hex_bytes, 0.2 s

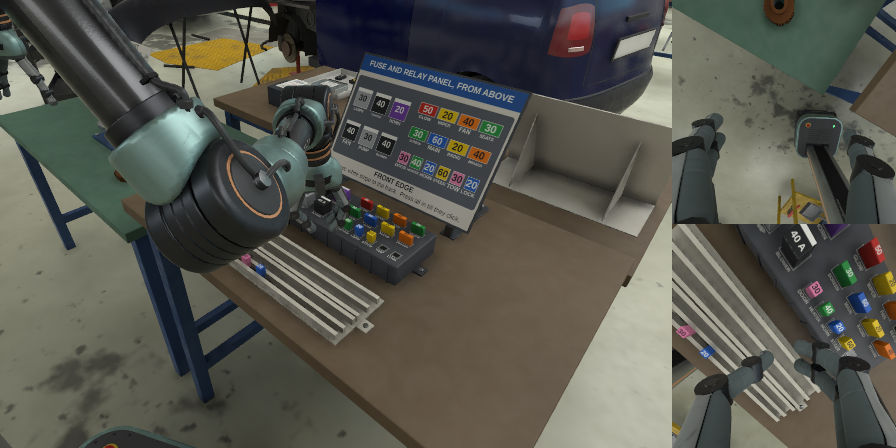R -22 474 651, 8 99 10, 97 -10 22, 22, tips 0 -20 145, 12 19 147, -12 18 147. L -728 358 994, 0 100 0, 96 0 -29, 126, tips 0 75 145, 12 -74 147, -12 -74 147. Base. Camera 1442, 1 59 81, 100 -1 0

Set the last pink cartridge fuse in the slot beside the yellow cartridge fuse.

8525A07DA7BA8277EED4B800800800800800800800800800800800800800800800000800800800800800800800800800800800800
